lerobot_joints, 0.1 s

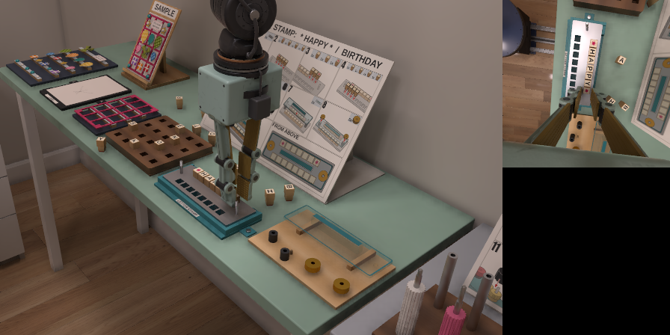R joints 21 52 94 0 34 -111, 817 -296 56, 0 0 -100, 100 0 0, 24. Torso joints 146. Camera 269 -940 615, 57 64 -52, 76 -65 4
{"j1.pos": 20.7, "j2.pos": 52.1, "j3.pos": 93.7, "j4.pos": 0.2, "j5.pos": 34.3, "j6.pos": -110.5, "grip.pos": 14, "t1.pos": 145.9}

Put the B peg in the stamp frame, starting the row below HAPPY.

{"j1.pos": 20.6, "j2.pos": 50.7, "j3.pos": 93.2, "j4.pos": 0.1, "j5.pos": 36.2, "j6.pos": -110.0, "grip.pos": 14, "t1.pos": 146.0}
